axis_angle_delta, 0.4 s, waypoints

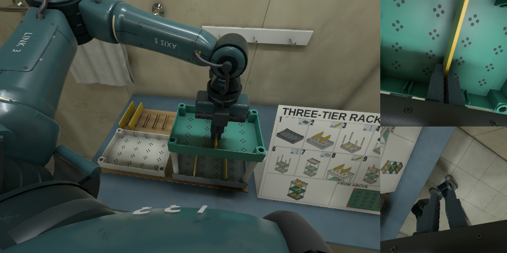R 330 -280 253, 1 1 -100, -43 -90 -1, 14. L 385 116 214, 0 0 -100, 36 -93 0, 3. Base. Head 29 47. Camera 99 38 552, 60 33 -73, 48 -88 0

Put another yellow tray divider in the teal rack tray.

right position: 0.0 0.0 0.0
left position: 0.0 0.0 0.0; rotation: -0.73 -0.37 -0.58 0.8; gripper: 1.4
base: 0.0 0.0 0.0
head: -0.1 0.0
